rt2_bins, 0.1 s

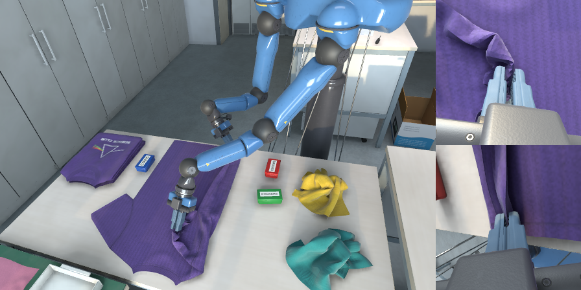R 394 -5 829, -24 62 -74, 59 -51 -62, 4. L 772 320 833, 47 38 -80, 62 -78 0, 10. Base. Camera 809 986 1713, -25 -74 -63, -92 39 -8

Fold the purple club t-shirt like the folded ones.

0 128 127 128 123 122 128 204 129 127 128 127 128 128 219 128 128 128
